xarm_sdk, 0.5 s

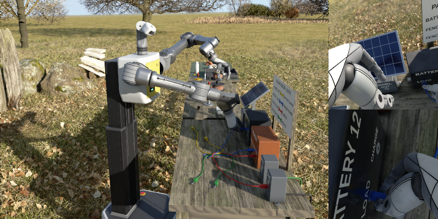R 642 257 63, 43 69 -59, 14 -69 -71, 5, tips 16 37 134, 17 68 135, 7 49 67, -11 47 60. L 498 339 373, 13 -21 -97, -85 -53 0, 17, tips 15 -27 134, 16 -74 135, 7 -47 80, -11 -44 71. Base. Camera 873 -1774 812, -34 89 -29, 94 35 -2
right.set_servo_cartesian([641.8, 256.5, 62.6, -129.7, -23.2, -13.8])
right.set_gripper_position(40)
right.move_thumb(16.3, 36.9, 134.0)
right.move_index(17.2, 67.6, 135.4)
right.move_middle(6.9, 48.6, 67.5)
right.move_ring(-11.1, 47.1, 60.1)
left.set_servo_cartesian([497.8, 339.1, 372.7, 180.0, -14.2, -57.7])
left.set_gripper_position(139)
left.move_thumb(14.7, -27.4, 134.4)
left.move_index(16.2, -74.0, 135.3)
left.move_middle(6.9, -47.2, 79.9)
left.move_ring(-11.1, -43.5, 71.2)
base.move(0.0, 0.0, 0.0)

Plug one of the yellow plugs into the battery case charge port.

right.set_servo_cartesian([641.9, 256.6, 62.4, -129.6, -23.2, -13.9])
right.set_gripper_position(143)
right.move_thumb(14.6, 27.7, 133.9)
right.move_index(16.0, 74.1, 135.4)
right.move_middle(6.9, 48.0, 77.7)
right.move_ring(-11.0, 44.6, 69.0)
left.set_servo_cartesian([497.9, 339.2, 372.5, 180.0, -14.2, -57.7])
left.set_gripper_position(138)
left.move_thumb(14.8, -27.6, 134.6)
left.move_index(16.2, -73.9, 134.5)
left.move_middle(6.8, -47.4, 80.1)
left.move_ring(-11.1, -43.6, 71.0)
base.move(0.2, 0.1, 0.0)
